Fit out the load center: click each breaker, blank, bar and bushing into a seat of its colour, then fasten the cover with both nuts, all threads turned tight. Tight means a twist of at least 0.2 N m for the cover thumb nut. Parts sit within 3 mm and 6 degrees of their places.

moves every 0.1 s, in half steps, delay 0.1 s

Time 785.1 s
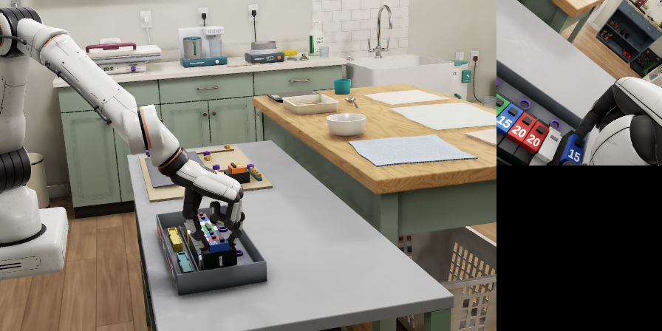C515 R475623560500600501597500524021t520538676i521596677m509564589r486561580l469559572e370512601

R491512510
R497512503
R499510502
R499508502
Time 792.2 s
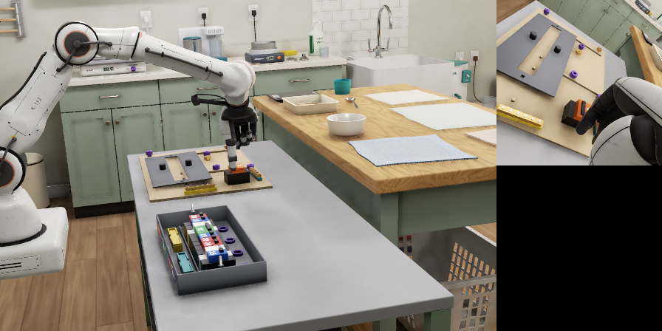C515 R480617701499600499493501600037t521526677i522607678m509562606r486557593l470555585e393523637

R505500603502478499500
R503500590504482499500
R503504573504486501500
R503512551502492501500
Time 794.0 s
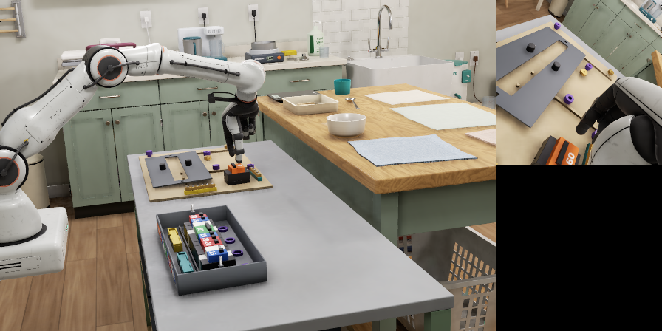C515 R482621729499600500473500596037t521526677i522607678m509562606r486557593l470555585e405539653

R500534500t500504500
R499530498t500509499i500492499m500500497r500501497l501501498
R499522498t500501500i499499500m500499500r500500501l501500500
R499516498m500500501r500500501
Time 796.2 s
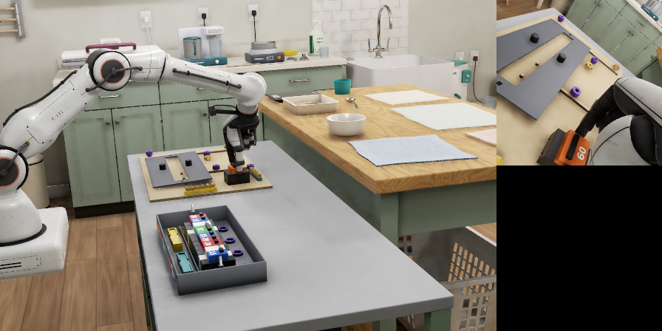C515 R482630729499600500473500596026t521533677i521599678m509561593r486558583l470558575e407542654

R508456465500524500500i502485496m500502498r500502498l500501498
R512460439501536498500
R516478419500546500500
R519490414500554500500r499502499
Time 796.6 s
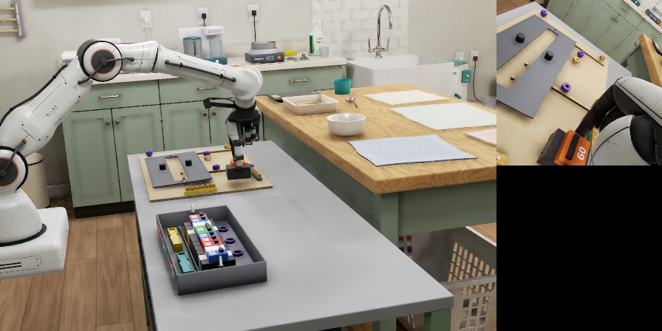C515 R484623722499600500491500600027t521533677i521599678m509563589r486560580l469559572e401533648

R519496414500558500500
R516496417499558498500
R517496424499556498500
R516496426499556498500
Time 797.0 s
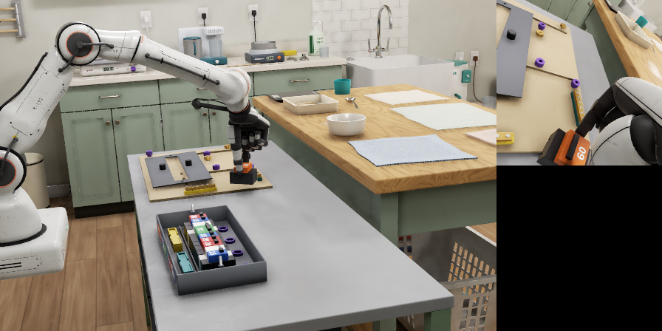C515 R488623704499600501533500594027t521533677i521599678m509564589r485561579l469559572e392522639

R516496428499558498500
R515496429498556499500
R514496433496554499500
R516496434497554497500
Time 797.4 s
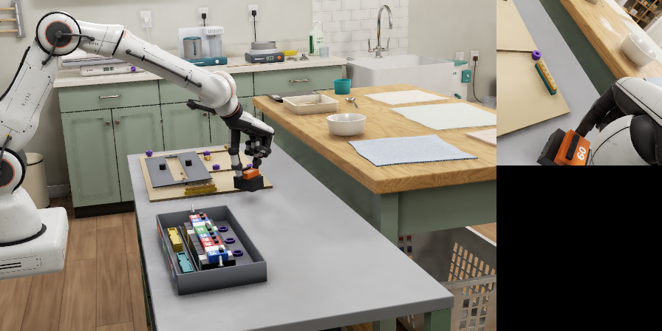C515 R492623688499600502570500572027t521533677i521599678m509564589r485561579l469559572e383516634

R514496440497550497500
R513496444496546499500
R512496449496542499500
R512498449496542499500
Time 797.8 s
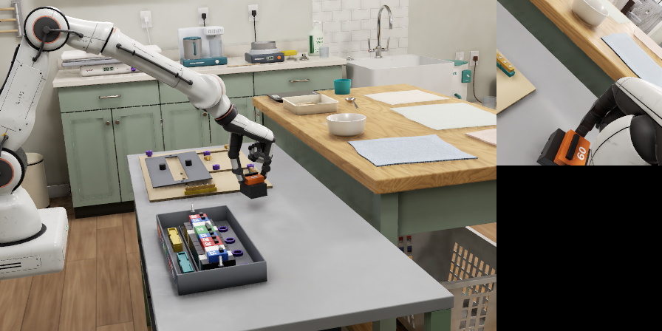C515 R495623676499600502590500544027t521532677i521599678m509564589r485561579l469559572e378513632

R510498447496542499500
R513496445496542499500
R514496440496546499500
R516496432496550499500
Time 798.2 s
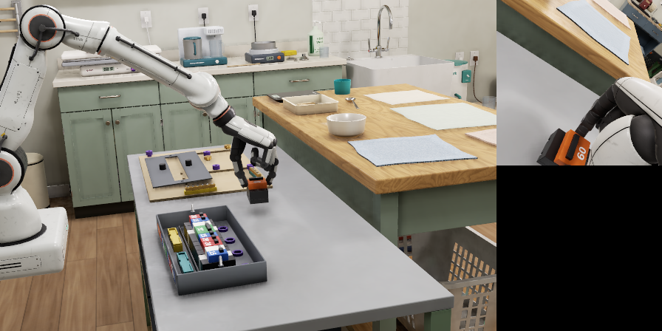C515 R498623663500600502600500508027t521533677i521599678m509564589r485561579l469559572e376512631

R519496424496552499500
R521498416496554499500
R520506418496550501500
R518516426496544501500
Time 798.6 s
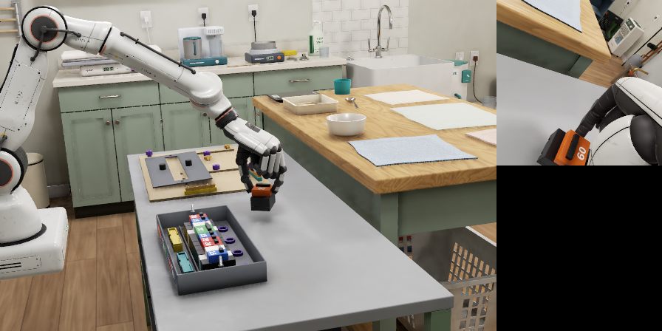C515 R502623647500600502595501470027t521532677i521599678m509564589r485561579l469559572e378513630

R512526447496532499500
R506532469496518499500
R503528488496508499500
R501518498
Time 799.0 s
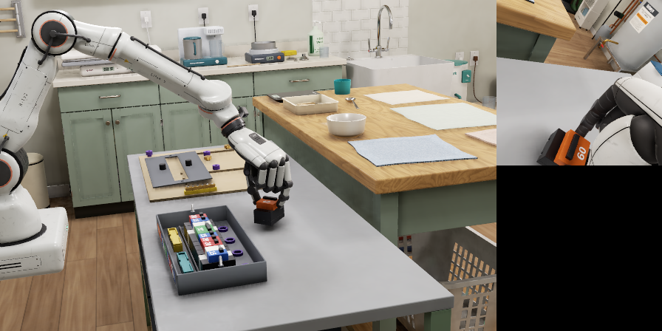C515 R505629636500600502585501448027t521533677i521599678m509564589r485561579l469559572e384516630

R500508500
R498504499
R498504499
hold
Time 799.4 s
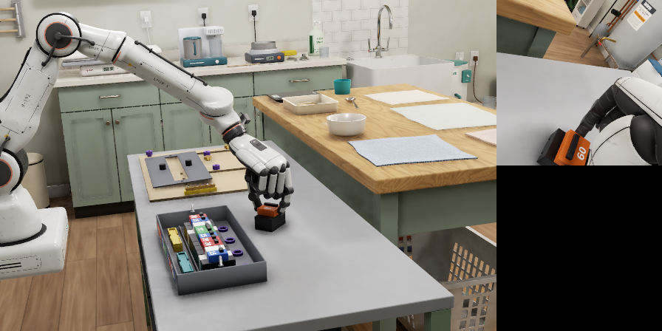C515 R505632635500600501584500446027t521533677i521599678m509564589r485561579l469559572e386517631

hold
Rt500511498i501490498
Rt500502500i500498500
Rt500499500i500501500
Rt500498500i500501500
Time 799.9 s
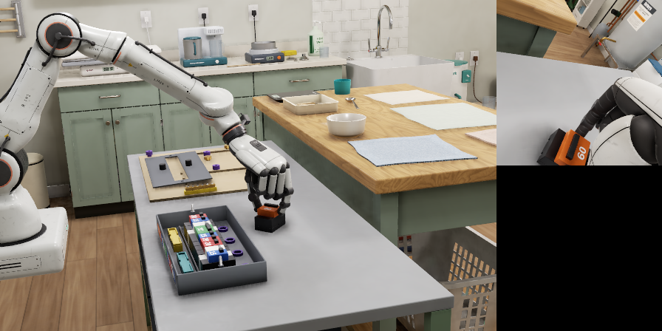C515 R505632635500600501585500447030t521531677i521601678m509564589r485561579l469559572e386517631

Rt500498500i500501500
Rt500498500i500502500
Rt500495500i500506500m500499504r500499502l500499502
Rm500499508r501495505l501496504
Rm500500508r500497508l501497507
Rm500500509r500499505l501499504
Rm500499508r500500503l501500503
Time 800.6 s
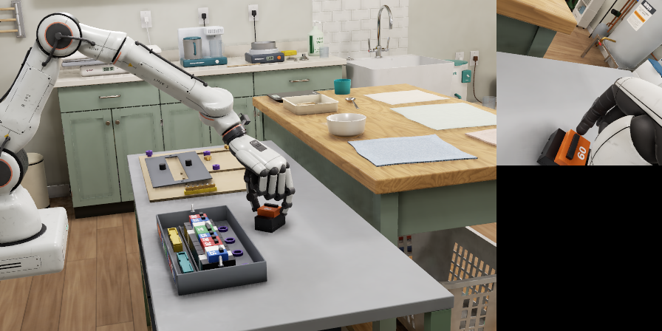C515 R505632635500600501585500447038t521526677i521607678m509563597r486557585l469556576e386517631

Rr500500503l501500502
Rl500500502
Rm500500501r500500503l500500502
Rr500500503l500500502
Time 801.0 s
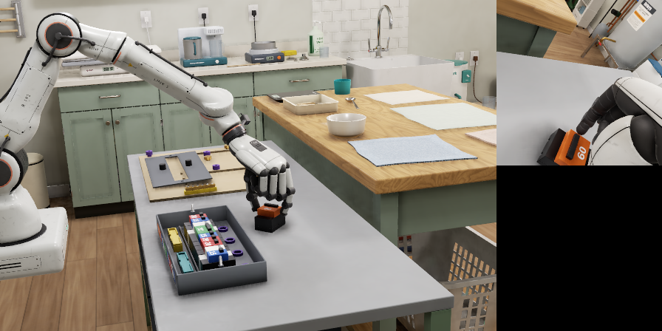C515 R505632635500600500585500447038t521525677i521608678m509561605r486557589l469556580e386517631

Rr500500503l501500502
Rr500500503l501500503
R498498501
hold
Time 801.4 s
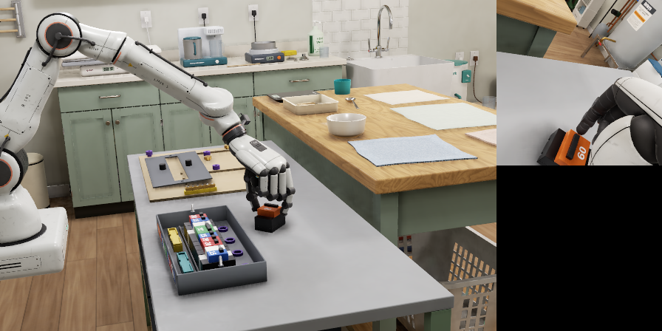C515 R505632635500600501585500447038t521525677i521608678m509561605r486557593l470556584e386517631

hold
hold
R498476499
R498454499500498500500t500504500i500496500
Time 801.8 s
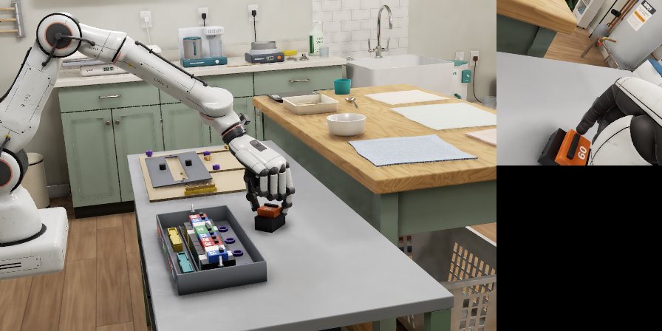C515 R505632635500600500585500447038t521525677i521608678m509561605r486557594l470556584e386517631

R498452499500490500500i501496500
R499468498500480500500t500509499i501492499m500500498r500500497l500500498
R499484498499468502500t500502500i500497500m500500501r500499500l501500500
R498488499502456501500i499500500r500500501l500500501
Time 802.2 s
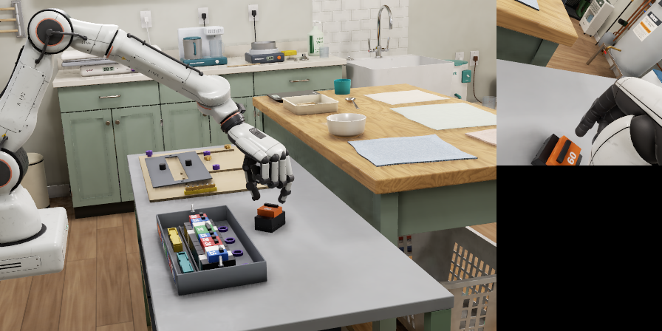C515 R505624636500600500590500456028t521532676i522601678m509561604r486557592l470556583e382515630

R498494499502456501500i500502500
R499492498502460499500i500501500
R499494498502462499500
R499494496502464501500
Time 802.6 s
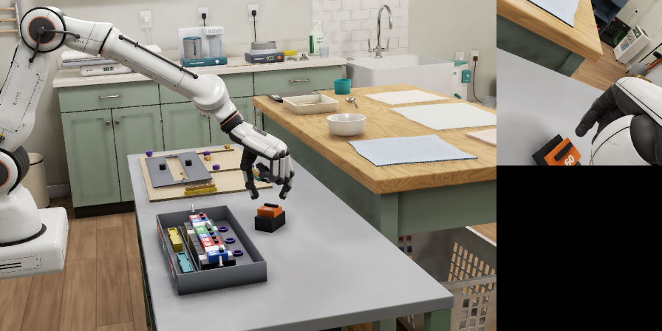C515 R505623636500600500599500487031t521530677i522603678m509561606r486557594l469556585e379513626

R499496498502466501500
R498494499502466499500
R498494499502464499500
R499494498502464501500
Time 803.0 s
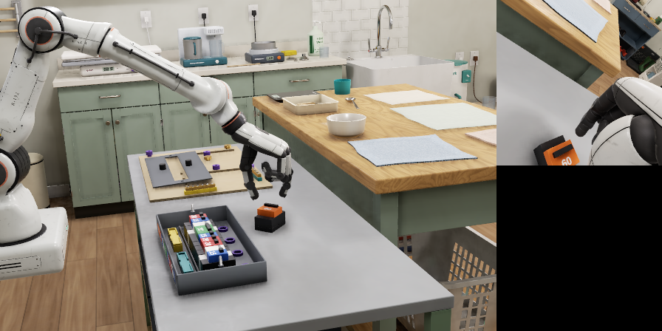C515 R505622635500600500599500513031t521530677i521603678m509561606r486557594l469556585e380513624

R499496498502464501500
R498496499502460501500
R498494499502452501500
R498494499504448501500
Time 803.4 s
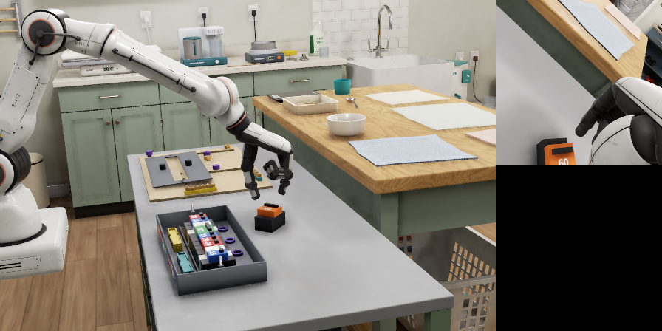C515 R505621635500600499591501542031t521530677i521603678m509561606r486557594l469556585e382515621

R498494499504446501500
R498498501504448501500
R498502499502452501500
R498508499502462501500
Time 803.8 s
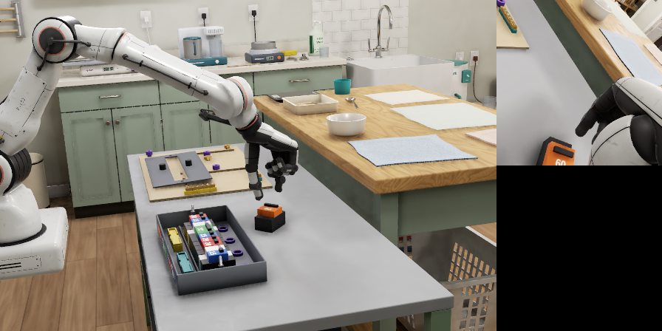C515 R505620636500600499567500574031t521530677i521603678m509561606r486557594l469556585e389519618

R498514499503476503500
R498514499503488503500
R498508499
hold
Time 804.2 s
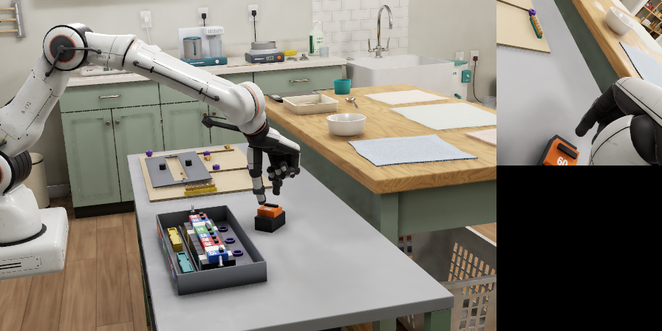C515 R505623636500600501554500584031t521530677i521603678m509561606r486557594l469556585e395523616

R498498499500500500500
hold
R498506499
R496520499
R496530499t500502500i500499500
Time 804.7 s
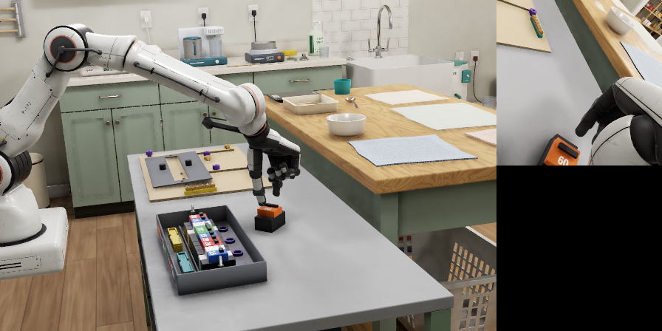C515 R505624635500600501554500584031t521530677i521603678m509561606r486557594l469556585e396524616

R498532499t500506499i500495499m500500498r500500498l501500499
R498528499t500502500i500498500m499500500r500500499l501500500
R498522499t500503500i500497500
R498512499t501507499i501493499m500501497r500500498l500500498
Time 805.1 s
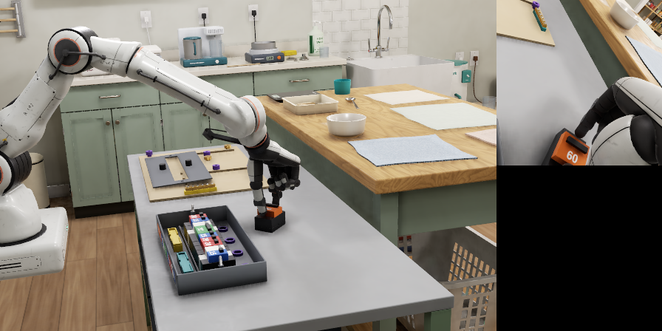C515 R505631635499600501554500584026t521534677i522601678m509561605r486557593l470556584e398525615

R498504499t500499500i500499500m500501500r500500501l500500501
Rr500500501l500500501
Rt500499500i499501500l500500501
Rt500507499i500495499m500500499r500500498l500500498
Rt501513498i501489498m500500495r500500496l501500496
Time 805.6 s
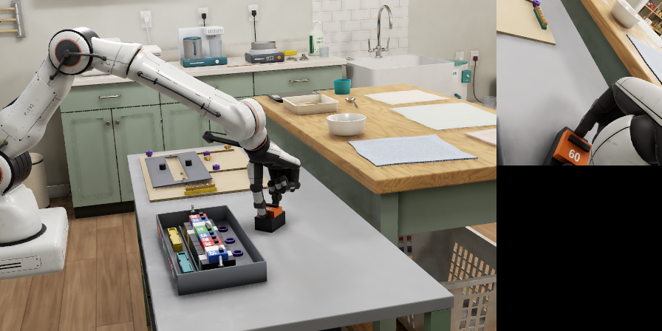C515 R505632635500600501554500584025t521534676i522598678m509562605r486557594l470556585e398526615

Rt501514497i501487497r500500496l501501496
Rt501514497i501488497m500500495r500500496l501501496
Ri501487497m500500496r500500496l501501496
Rm500500496r500501496
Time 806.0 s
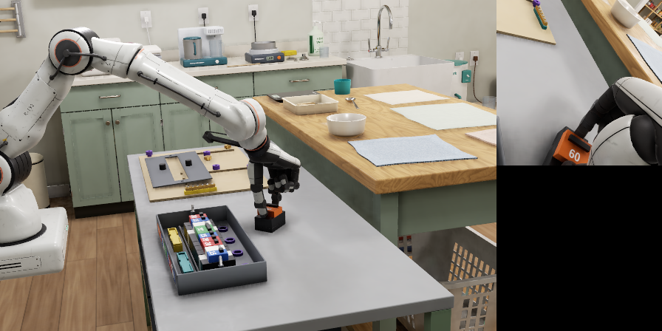C515 R505632635499600501554500584020t522538676i522596677m509562599r486557589l470557580e398526615

R498500499500500500500m500500496r500501496l500501497
Rm500500496r500501496l500501497
R498498499m500500496r499501496l500501497
R498480499500502500500m500501496r499501497l500501497
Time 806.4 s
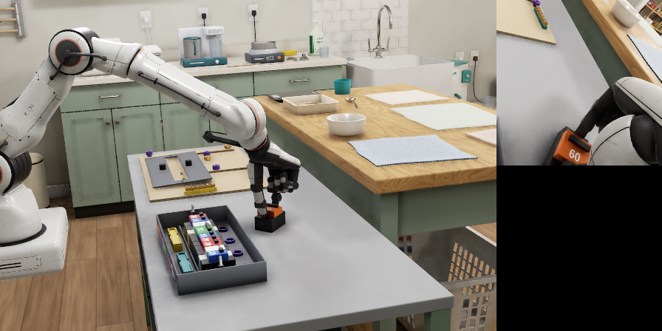C515 R505632635499600500554500584020t521538676i522596677m509562594r486558584l470558576e398526615

R498456499500504500500
R494428500500512500500m500502498r500502498l500501498
R484414500500522500500
R455422496500532500500
